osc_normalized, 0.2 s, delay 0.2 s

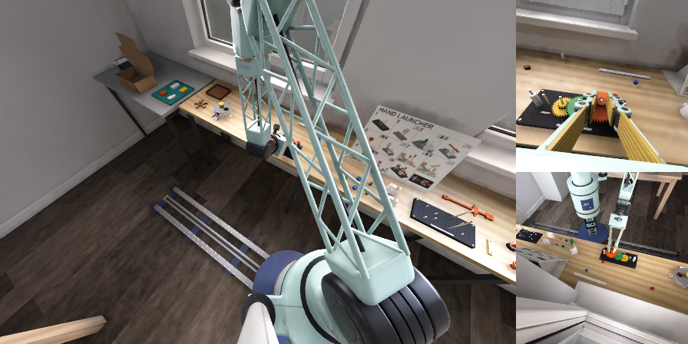R 740 86 90, 71 -42 -57, -51 -86 0, 23. Base. Camera 49 213 804, 54 3 -84, 5 -100 0

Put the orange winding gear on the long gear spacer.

[0.000, -0.001, -0.030, 0.000, 0.000, 0.000, 1.00, 0.000, 0.000, 0.000]
